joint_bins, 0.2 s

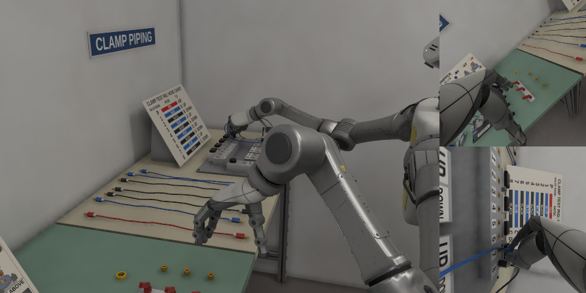R joints 48 43 -3 54 -134 48 112, 874 -479 935, 53 -52 -67, 74 67 6, 0, tips 17 39 134, 18 63 135, 7 49 68, -11 47 60. L joints -12 70 48 135 81 -97 27, 403 528 1052, 0 0 -100, -100 0 0, 104, tips 9 10 133, 25 -112 135, 7 -113 135, -11 -113 131. Torso joints 649. Base. Camera 120 1146 1469, 43 -85 -32, -89 -45 -1

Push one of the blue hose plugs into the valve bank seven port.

127 127 128 127 128 126 127 0 128 128 128 128 128 128 128 128 128 128 128 128 128 128 128 128 128 128 128 255 128 128 128 128 128 128 128 128 128 128 128 128 128 128 128 128
